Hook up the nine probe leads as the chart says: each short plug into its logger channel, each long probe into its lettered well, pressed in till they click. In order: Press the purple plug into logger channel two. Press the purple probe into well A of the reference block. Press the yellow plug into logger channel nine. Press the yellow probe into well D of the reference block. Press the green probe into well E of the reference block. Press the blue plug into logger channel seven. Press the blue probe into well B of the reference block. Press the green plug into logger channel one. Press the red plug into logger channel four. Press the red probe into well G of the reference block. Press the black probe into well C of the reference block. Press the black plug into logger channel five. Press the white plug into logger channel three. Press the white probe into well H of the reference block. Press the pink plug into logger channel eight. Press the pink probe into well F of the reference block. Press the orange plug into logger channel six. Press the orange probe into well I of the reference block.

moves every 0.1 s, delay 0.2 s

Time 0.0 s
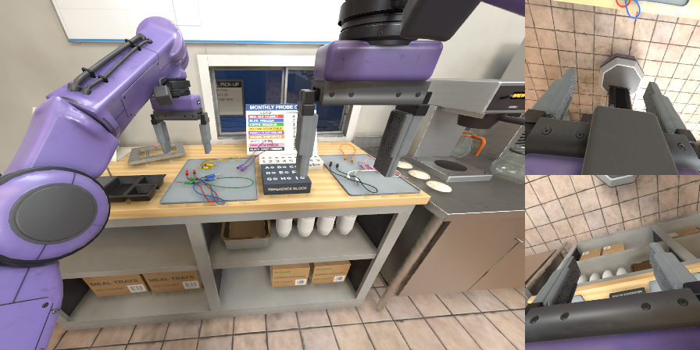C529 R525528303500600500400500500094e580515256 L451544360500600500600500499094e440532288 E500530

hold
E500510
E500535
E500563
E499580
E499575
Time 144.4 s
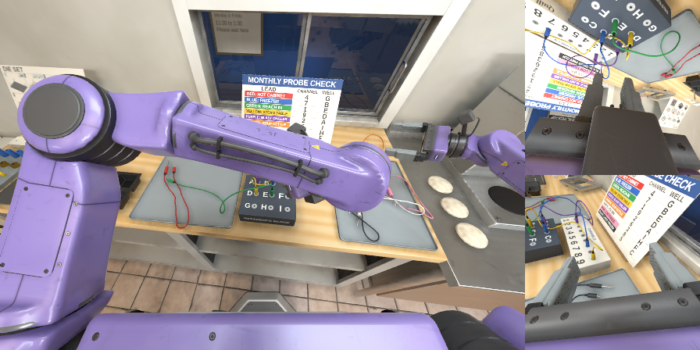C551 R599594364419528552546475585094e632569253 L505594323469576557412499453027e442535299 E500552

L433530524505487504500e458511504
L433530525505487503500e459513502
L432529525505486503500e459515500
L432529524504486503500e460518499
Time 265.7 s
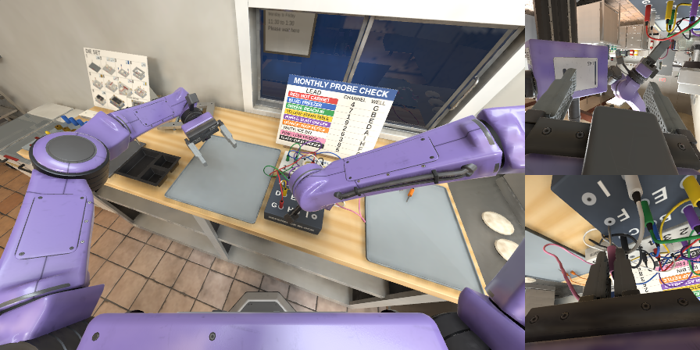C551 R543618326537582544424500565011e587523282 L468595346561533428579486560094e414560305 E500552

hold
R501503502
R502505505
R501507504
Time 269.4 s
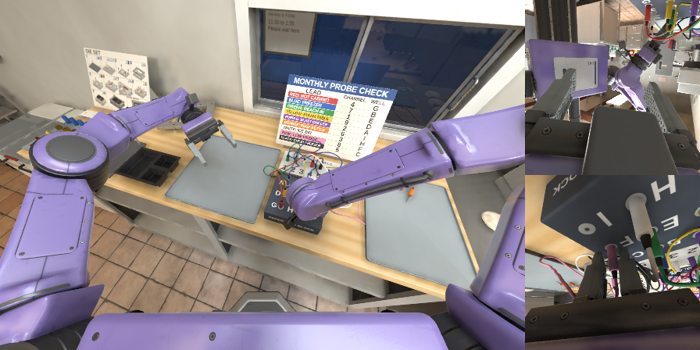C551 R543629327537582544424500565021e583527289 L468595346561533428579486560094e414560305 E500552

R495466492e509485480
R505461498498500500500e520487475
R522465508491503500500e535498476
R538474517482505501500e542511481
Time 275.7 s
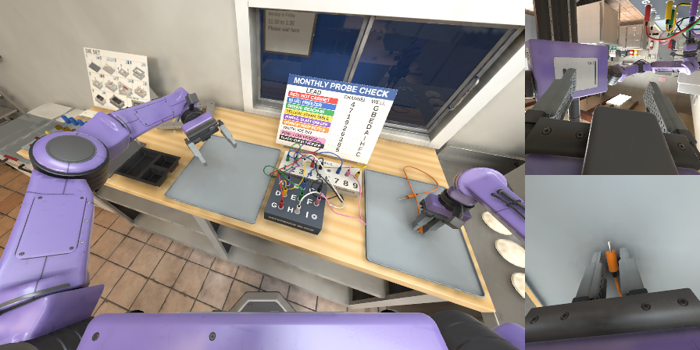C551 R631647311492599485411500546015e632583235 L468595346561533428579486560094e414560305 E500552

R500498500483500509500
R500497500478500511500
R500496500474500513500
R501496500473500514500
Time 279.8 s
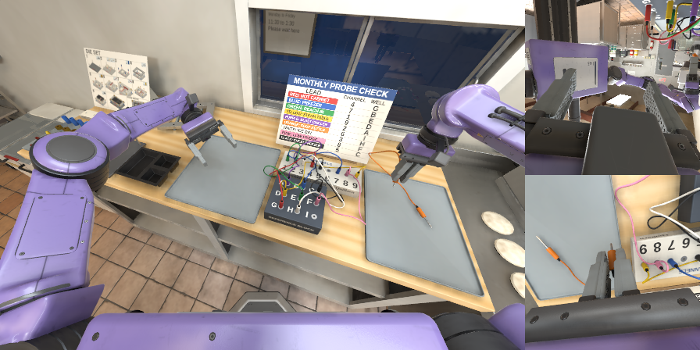C551 R593606336496600500404497527012e627555259 L468595346561533428579486560094e415560305 E500552

R450531543530490494500
R455539543529490495500
R463542540526491496500
R473541536522493497500e490510526
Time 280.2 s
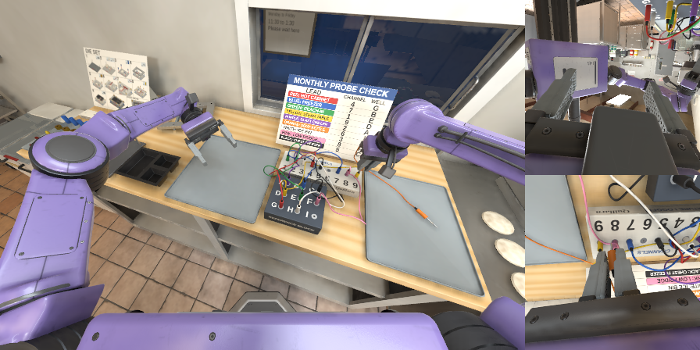C551 R575613351504594535401499514012e624553267 L468595346561533428579486560094e414560305 E500552

R484533529516495499500
R492525521511497500500
R498515513507498500500
R500509507
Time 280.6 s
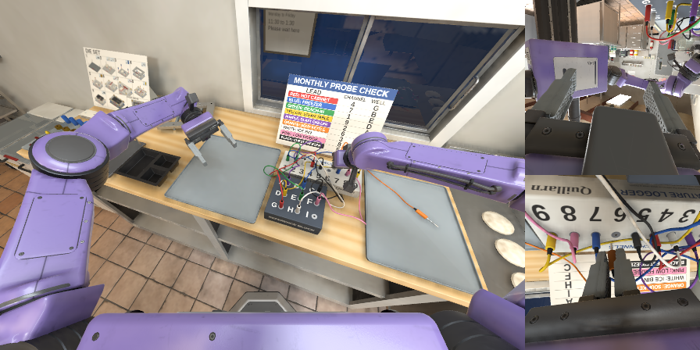C551 R565625363503582557400500506012e620556275 L468595346561533428579486560094e415560305 E500552

R501505503
hold
hold
hold
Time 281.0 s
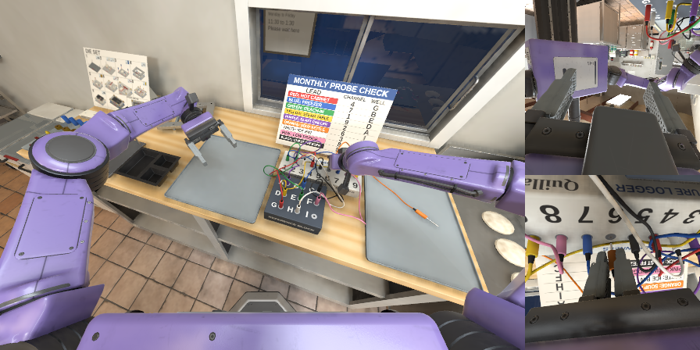C551 R565628366502579561400500504012e620557277 L468595346561533428579486560094e414560305 E500552

hold
R500503500
R499505500
R499507500
R499508500
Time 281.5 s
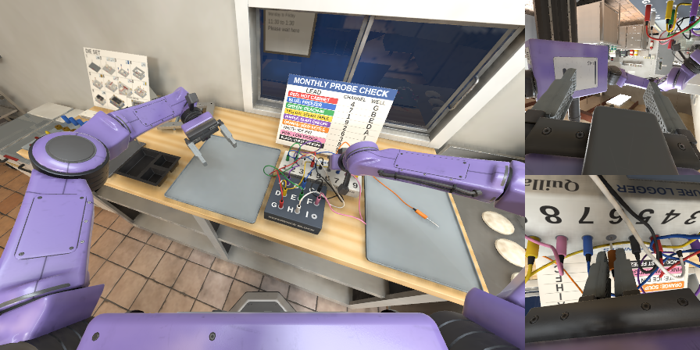C551 R565629366503580561400500504012e619557277 L468595346561533428579486560094e414560305 E500552

R500508500
R500507500
R500505500
hold
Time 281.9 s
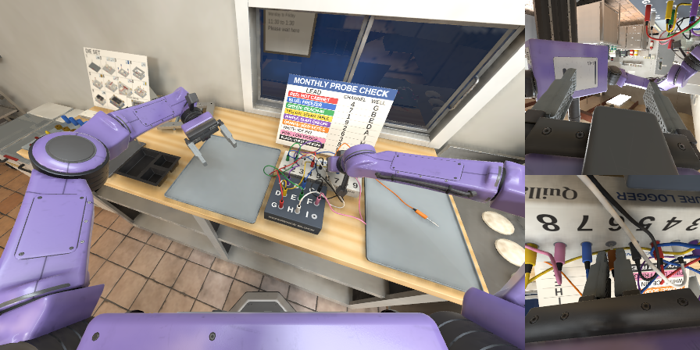C551 R565632366503579561400500504012e619557278 L468595346561533428579486560094e414560305 E500552

hold
hold
R501507500
R501511500
R500512500
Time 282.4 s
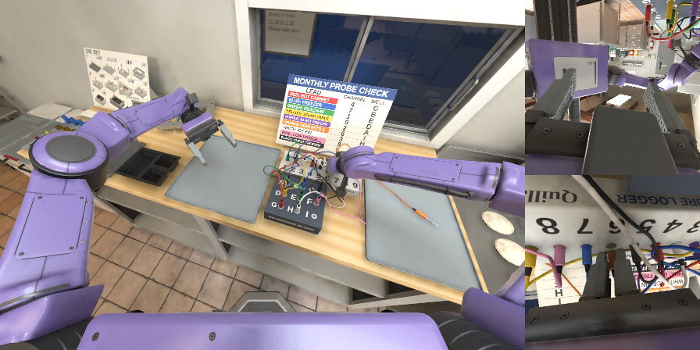C551 R565632366503579561400500504012e619558278 L468595346561533428579486560094e414560306 E500552

R500512500
R501512500
R501513500
hold
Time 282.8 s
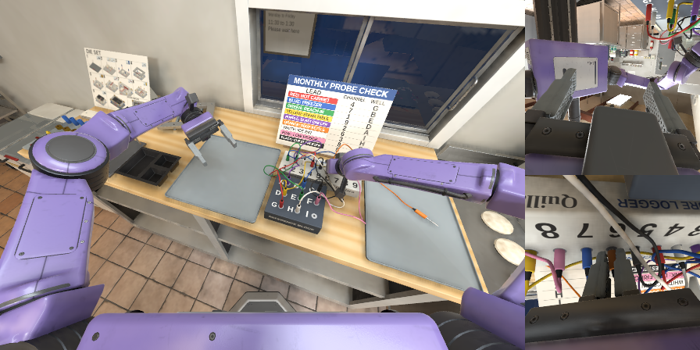C550 R565634367503578562400500505012e619558280 L468595346561533428578485560094e415560306 E500552

R501508500
R501506500
R501504500497500500510
R501502500497500500509
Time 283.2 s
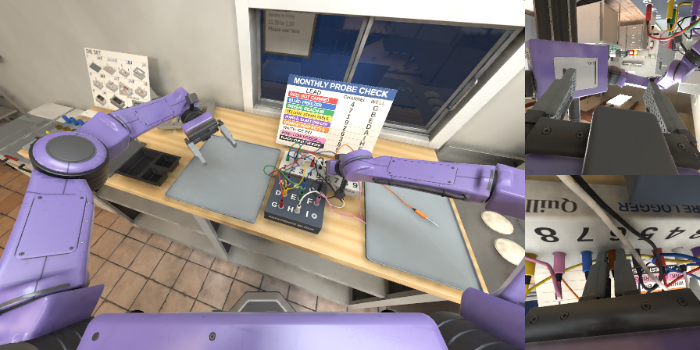C550 R565635367503578562400500504012e619559279 L468595346561533428578485560094e415560306 E500552

R501501500
hold
R499498499500500500500
hold
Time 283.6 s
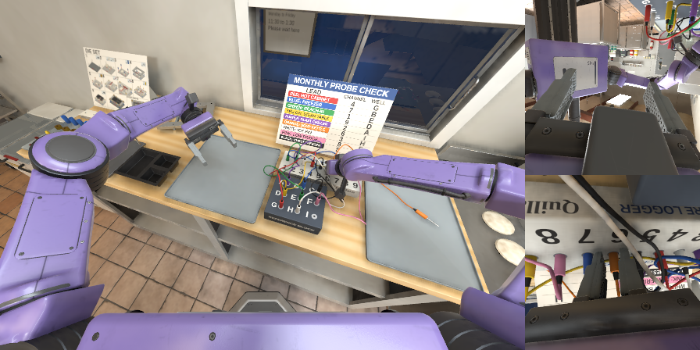C551 R565635366503580560400500504021e619558278 L468595346561533428579486560094e414560305 E500552

hold
hold
hold
hold
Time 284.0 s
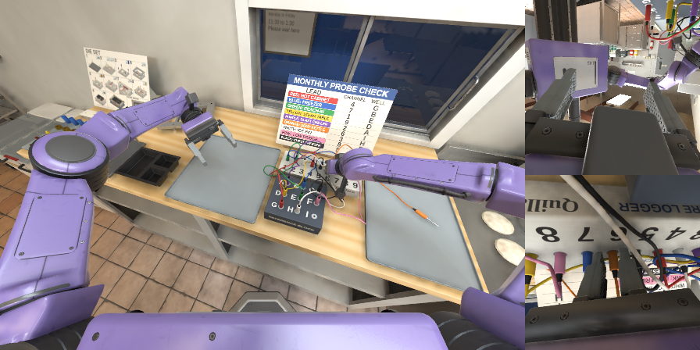C551 R565635366503580560400500504021e619558279 L468595346561533428579486560094e414560305 E500552

R500499500
hold
hold
hold
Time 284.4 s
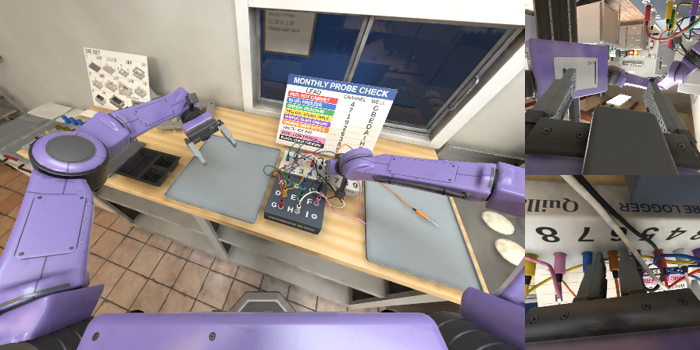C551 R565635366503580560400500504021e619558279 L468595346561533428579486560094e414560305 E500552

R500496497
R499492493
R499484487
R500476482499500499506
R504466479495499495500e509492482
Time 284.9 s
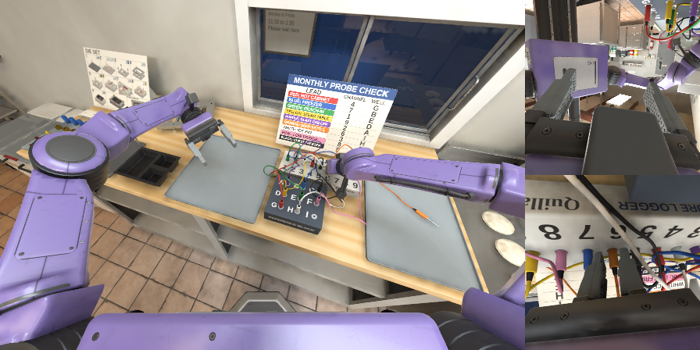C551 R565631363503580560400500504024e620557277 L468595346561533428579486560094e414560305 E500552

R511460478490497491500
R523461479483494486500
R534465480477492483500
R543472482473491481500
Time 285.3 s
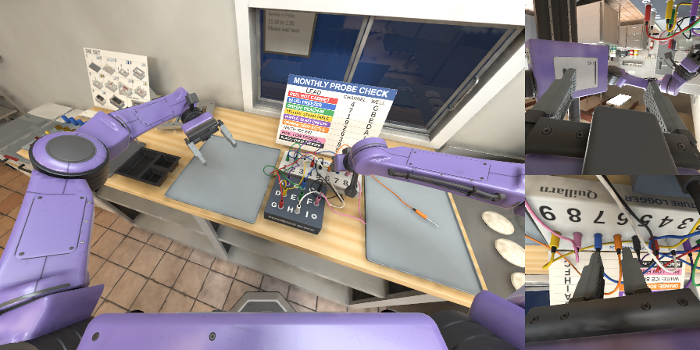C551 R568619356508585553400509501027e622554270 L468595346561533428579486560094e414560305 E500552

R548478483472491482500e493484501
R551484483471491483500e493488504
R553489483470491485500e492490507
R553494484469491486500e490490511
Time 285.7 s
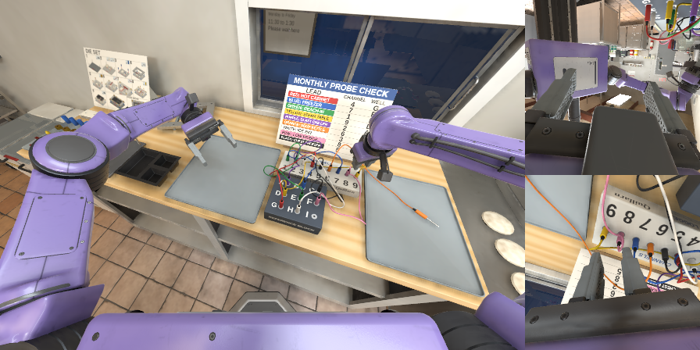C551 R585611350524594525406528483027e621548269 L468595346561533428579486560094e415560305 E500552

R553498485469492487500e488492514
R551502485468492489500e487494517
R550506485468493490500e485497521
R548511485467494492500e484501524
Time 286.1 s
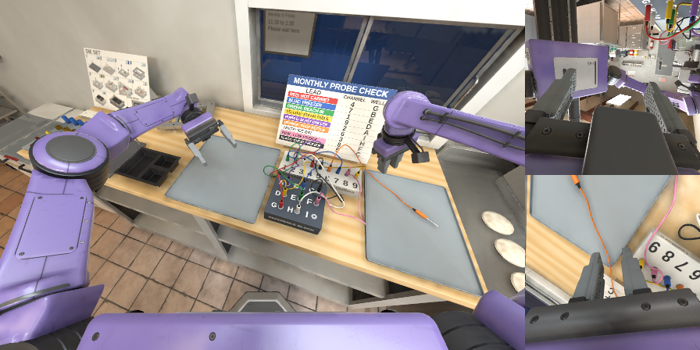C551 R603610345537593493413532462027e618546273 L468595346561533428578486560094e414560305 E500552

R545515486467494493500e482506528
R541518487467495494500e480511531
R536521488468495495500
R529524490470497496500
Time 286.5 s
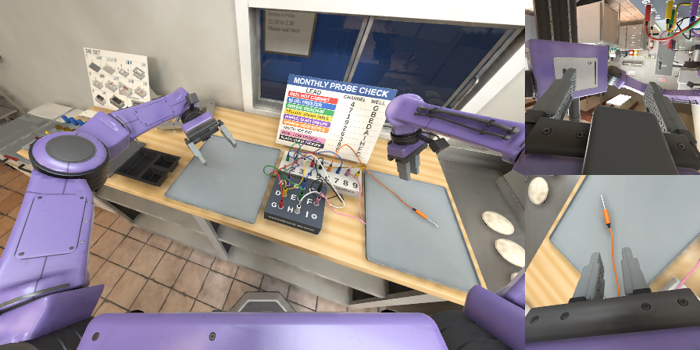C551 R619614340546580461419520445027e612547282 L468595346561533428578486560094e414560305 E500552

R521524492474498497500
R512521495481499499500
R506516497488499499500
hold
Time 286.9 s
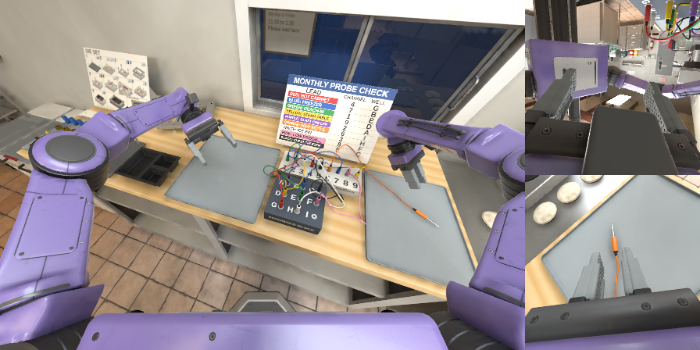C551 R628623336550561438421502439027e603555293 L468595346561533428578486560094e414560305 E500552

hold
hold
R508502491
R516506482
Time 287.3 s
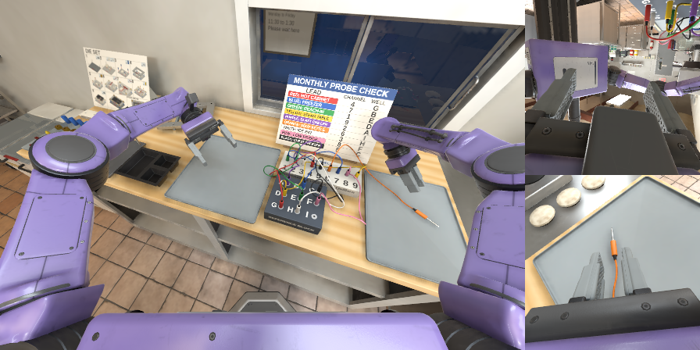C551 R628625336551557436421500438027e602557296 L468595346561533428578486560094e414560305 E500552

R524519472e528507479
R526532470
R521539476
R513539485
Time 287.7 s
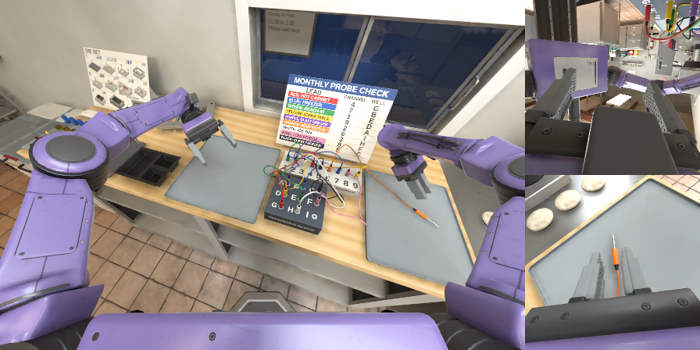C551 R636631328551558436421500438027e610559289 L468595346561533428578486560094e415560305 E500552

R505532494
R501524498
R500515499
R500509499
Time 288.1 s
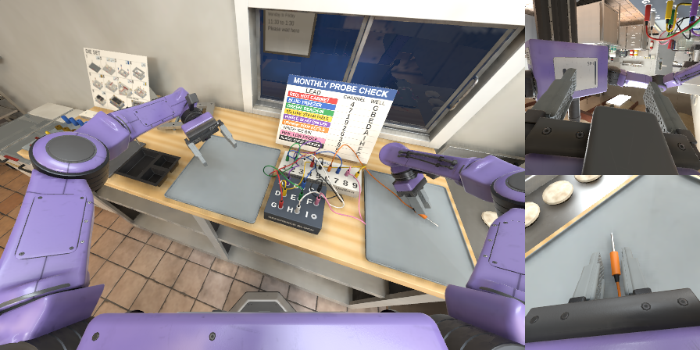C551 R639643324551557436421500438027e611566289 L468595346561533428579486560094e414560305 E500552

R501505499
R500502500
hold
hold
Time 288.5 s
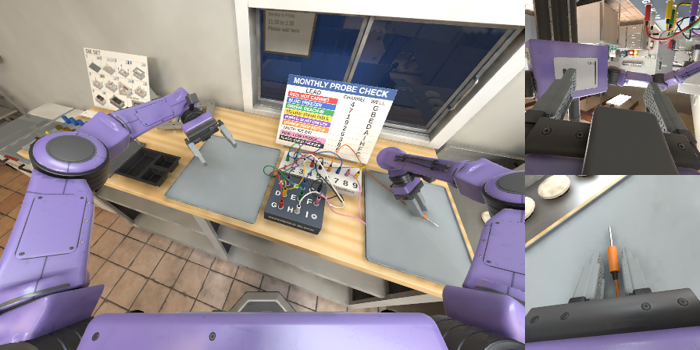C551 R639645324551557436421500438027e611567290 L468595346561533428578486560094e414560305 E500552

R500501500500500500473
hold
hold
hold
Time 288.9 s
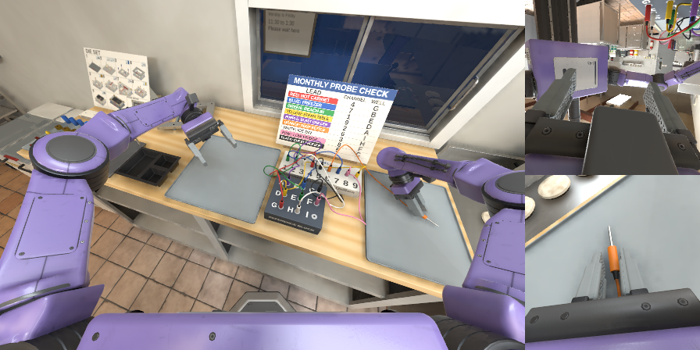C551 R639645324551557436421500438011e611567290 L468595346561533428578486560094e415560305 E500552

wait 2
R501496500
R500490499501501499500e505496494
R495474498506503492500
R488460495511506484500
R474450491518508476500
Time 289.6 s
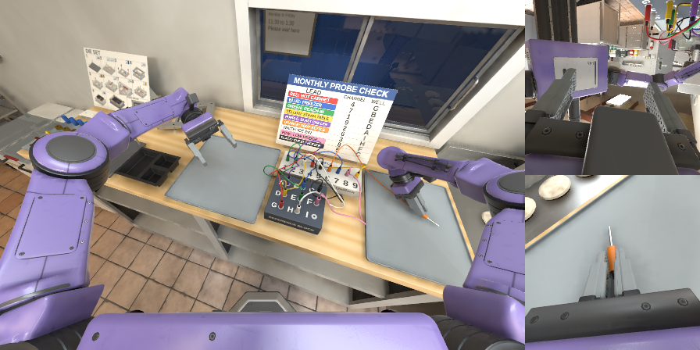C551 R639643324551558436421501439011e612565288 L468595346561533428579486560094e414560305 E500552

R461448485523510471500
R449450483527511470500e482441488
R444454481529511473500e473442491
R440460482529511477500e465445493
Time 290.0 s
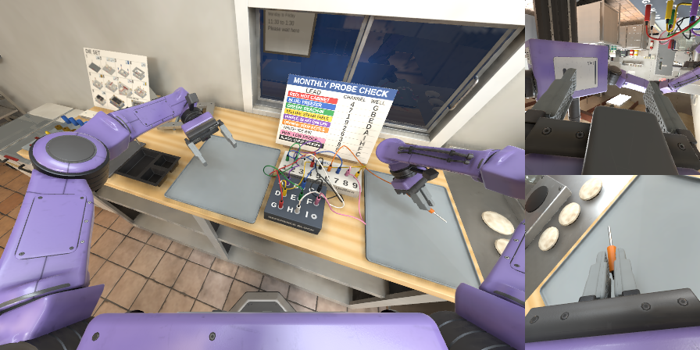C551 R627624320564555447423544453011e610546283 L468595346561533428579486560094e414560305 E500552

R438464482530510480500e457447493
R434468484531510484500e453451492
R432471485533509486500e450455489
R429476487534510490500e449460487
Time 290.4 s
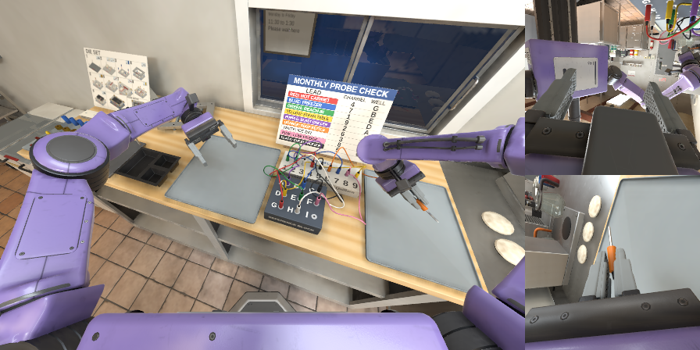C551 R608612315572555458434572480011e597527280 L468595346561533428579486560094e414560305 E500552

R428481488535510493500e447465484
R426486490537510497500e448469482
R426491492539511500500e449474480
R427497495540512504500e454480479
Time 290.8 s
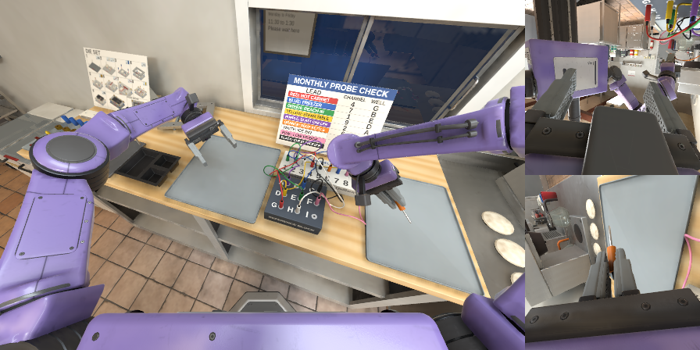C551 R582604310576560475443580520011e578514275 L468595346561533428579486560094e415560305 E500552

R431503499539512507500e459485480
R437510503538513511500e465490483
R445516507537513514500e469493487
R455525511535513517500e474496491
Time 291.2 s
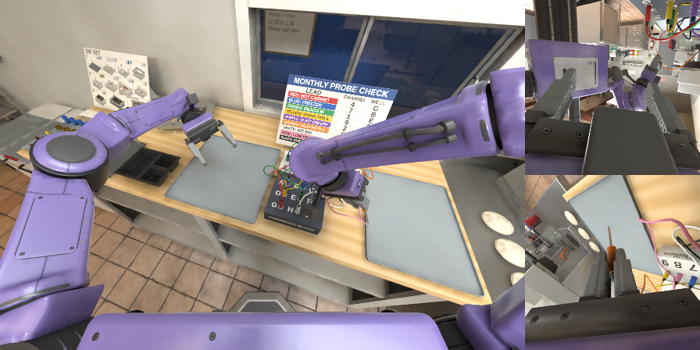C551 R557603309571570497446557562011e563508268 L468595346561533428579486560094e415560305 E500552

R465530514532512518500e476499495
R477530514525510516500e481502499
R487526512518507512500e486503502
R495518509510504508500e492503503
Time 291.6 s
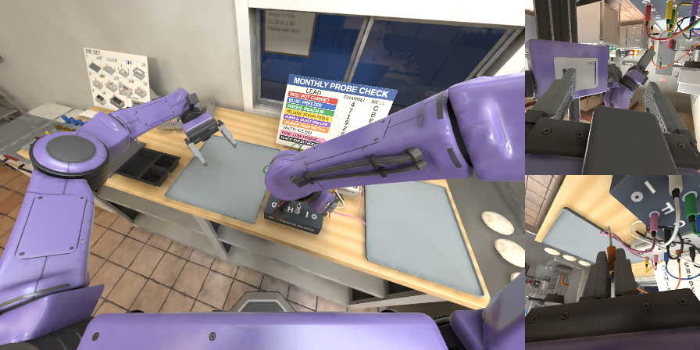C551 R542612313558579518452515586011e553507266 L468595346561533428579486560094e415560305 E500552

R499511506e496502503
R500505503502500502500e498501501
Re499500501
hold
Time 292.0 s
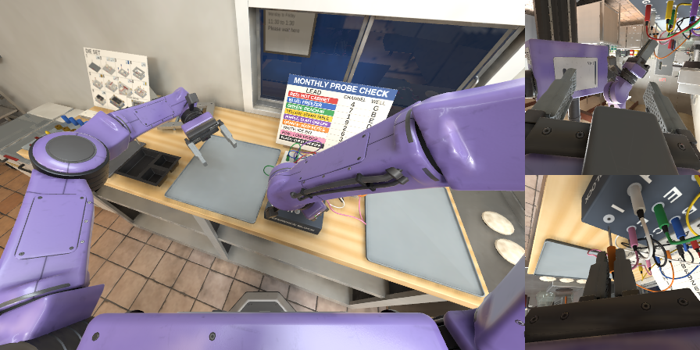C551 R540618316552582525455501589011e551508266 L468595346561533428579486560094e414560305 E500552

hold
hold
hold
hold
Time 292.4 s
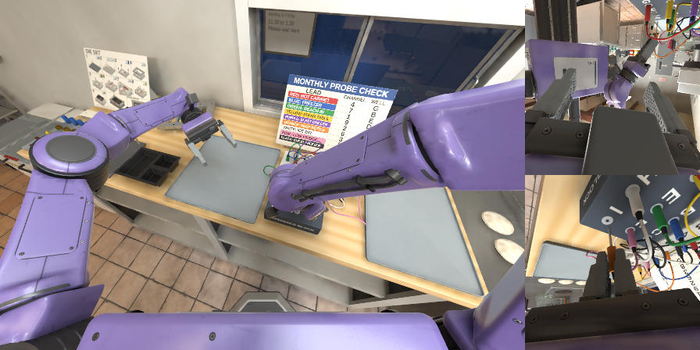C551 R540618316551582526455500589011e551508267 L468595346561533428578486560094e415560305 E500552

hold
hold
hold
hold
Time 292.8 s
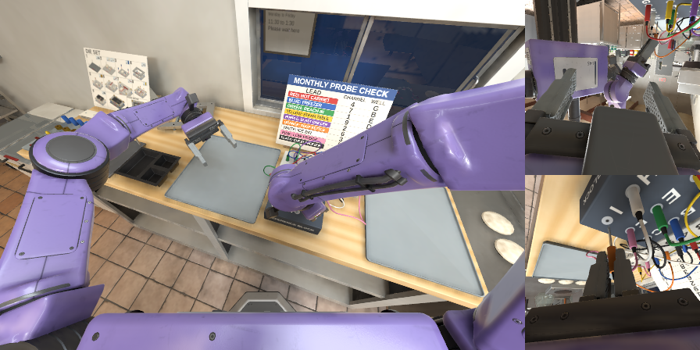C551 R540618316551582526455500589011e551508267 L468595346561533428579486560094e414560305 E500552

hold
R500502499
R499504498
R499506498
R499507499
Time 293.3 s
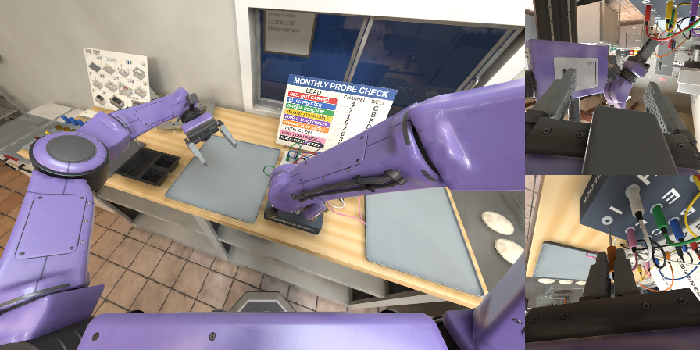C551 R540619316551582526455500589011e550508267 L468595346561533428579486560094e414560305 E500552

R500508499
R500508500
hold
hold
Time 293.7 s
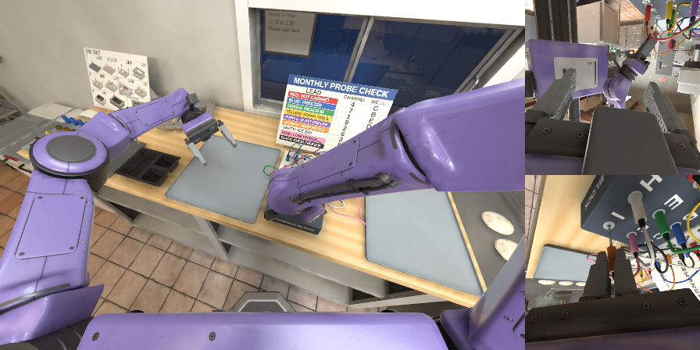C551 R539621315551582526455500589011e548509268 L468595346561533428579486560094e415560305 E500552

hold
hold
R500508499
R500517500e490507510
R500523500e486511514
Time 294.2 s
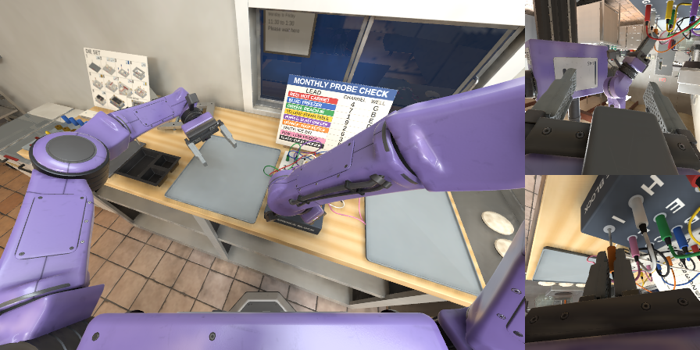C551 R539623315551582526455500589011e548509269 L468595346561533428579486560094e414560305 E500552

R500524500e487512515
R500521499
R501518500
R501513500
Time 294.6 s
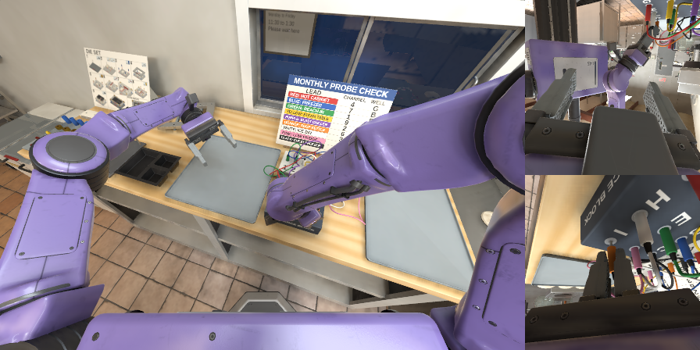C550 R540630316553581527455500589011e542513273 L468595346561533428578486560094e415560306 E500552

hold
R500509500
R500508500
R500505500
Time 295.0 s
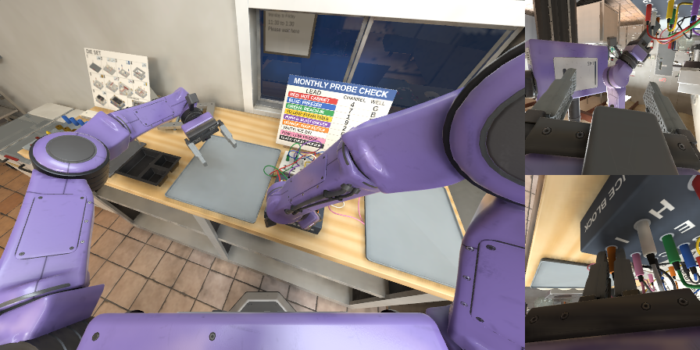C550 R540631316553580527455499589011e541514274 L468595346561533428578485560094e415560306 E500552

R501501500498501502510
R501500500
R501499500
hold
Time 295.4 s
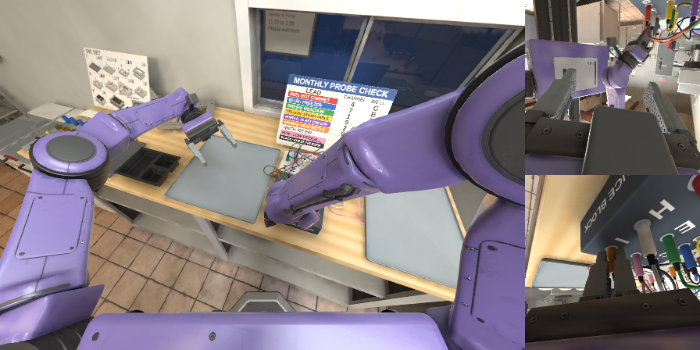C551 R540631315553581526456500590021e542513273 L468595346561533428579486560094e415560305 E500552

R499498499
hold
hold
hold
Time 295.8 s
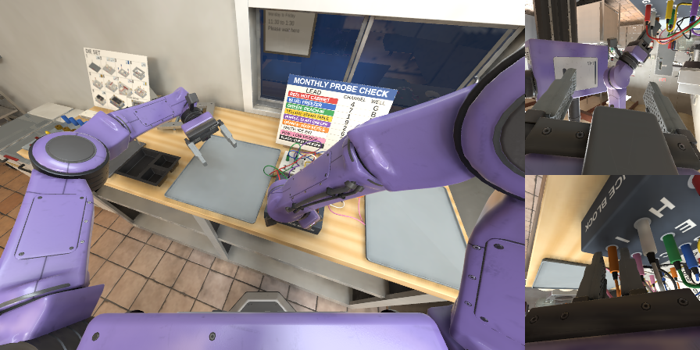C551 R539630315552582525456500590021e542513273 L468595346561533428579486560094e414560305 E500552

hold
hold
R498496498
R495491497
R489482495e507492490
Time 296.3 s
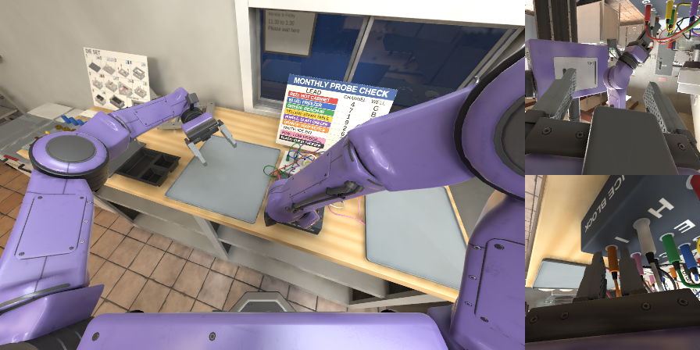C551 R539630315552582525456500590021e542513273 L468595346561533428578486560094e414560305 E500552

R485474493500499500505e512490486
R487463495498497501500e523487483
R492455499495494501540e536486483
R501455505487484503540
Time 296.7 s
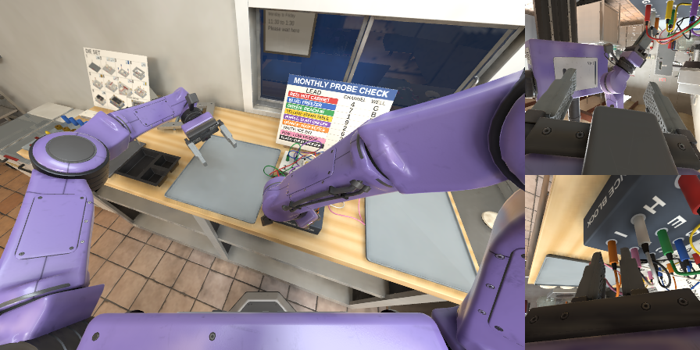C551 R535623313552582526455500589026e547509268 L468595346561533428579486560094e415560305 E500552

R510461510479474505538
R519468513474467507500
R525471514473465509500e588522508
R530472515475464510500e585531505
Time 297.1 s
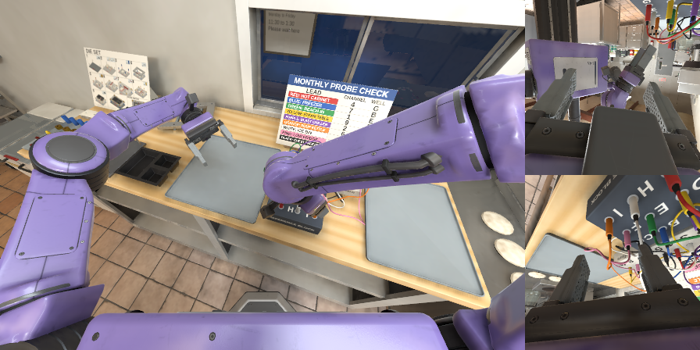C551 R537607316540589520432514572071e571508267 L468595346561533428578486560094e415560305 E500552

R534473515477464512500e579537500
R539473516480464514500e571542494
R545474516483464515500e564545490
R551475517488463517500e558549486
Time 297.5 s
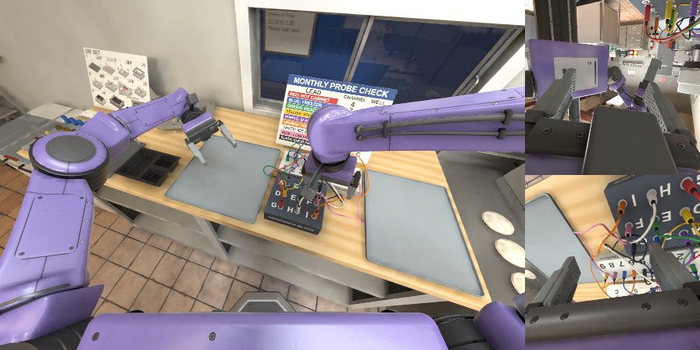C551 R546598320523597508408519536094e600520267 L468595346561533428578486560094e414560305 E500552

R557477518492463519500e551551484
R562479519497464521500e545553481
R566481519502466521500
R569484518509468521500
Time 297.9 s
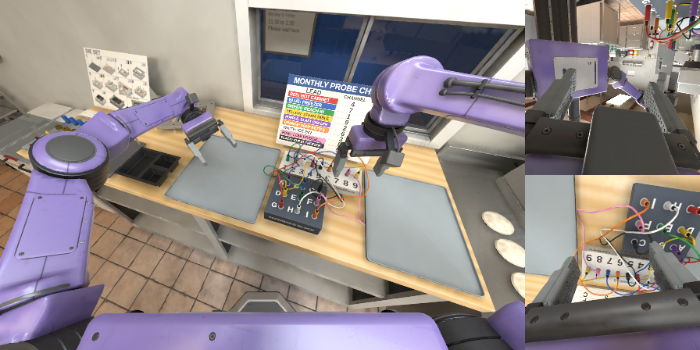C551 R564588327499600499401499489094e619538261 L468595346561533428578486560094e414560305 E500552

R570486517515471520500
R570489516520474518500
R569492516524476516500
R568495515527479513500
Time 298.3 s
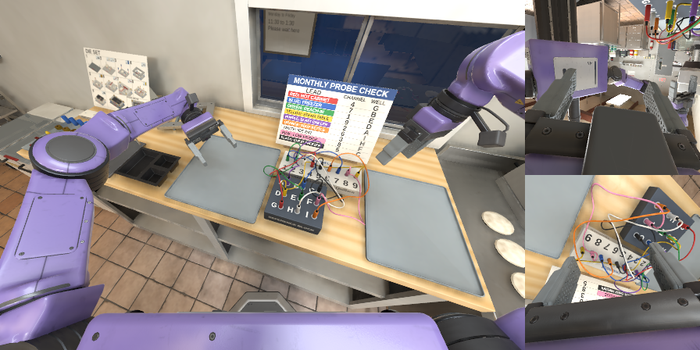C551 R588582333472596505416478451094e629556253 L468595346561533428578486560094e414560305 E500552

R567497513528482511500
R563500510522488508500
R558502507515493504500
R544503504
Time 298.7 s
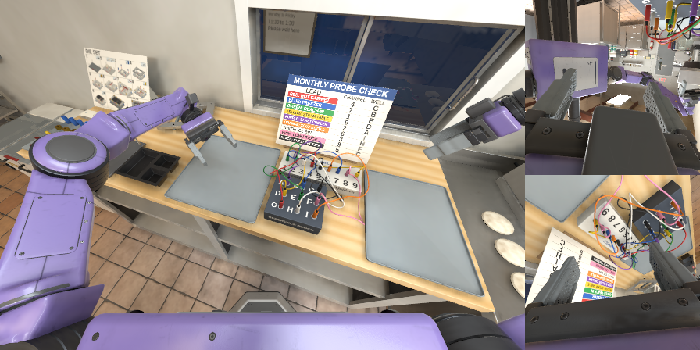C551 R612580338452584524435485425094e632567248 L468595346561533428578486560094e414560305 E500552

R530503502
R516502501
hold
R501500500500500500500
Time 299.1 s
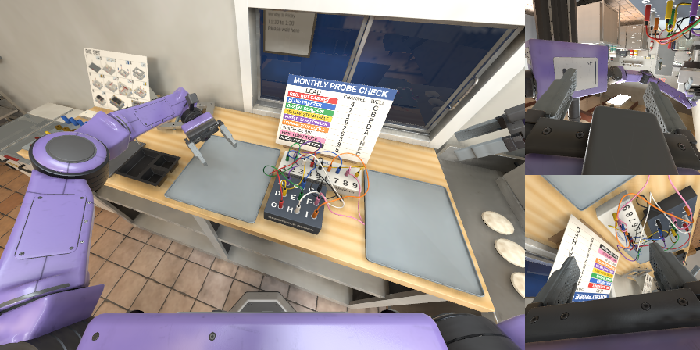C551 R627581340449581530439490421094e632566248 L468595346561533428578486560094e414560305 E500552

R500500500
hold
hold
hold
